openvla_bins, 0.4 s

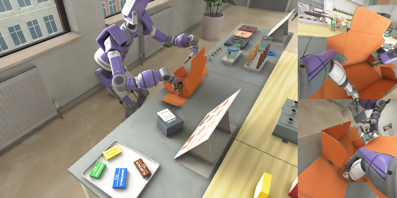R 222 -51 1471, 38 84 39, 54 -54 64, 0, tips 15 37 124, 23 50 124, 7 50 125, -10 43 55. L 329 -265 1603, -50 86 7, -73 -47 50, 96, tips 15 12 123, 24 -106 124, 6 -106 125, -10 -40 66. Base. Camera 925, -3 -78 -62

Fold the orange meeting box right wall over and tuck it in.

128 128 128 128 128 128 1 128 128 128 128 128 128 128 128 128 128 128 128 131 135 139 124 80 124 255 128 128 128 128 128 128 128 128 128 128 128 128 128 128 128
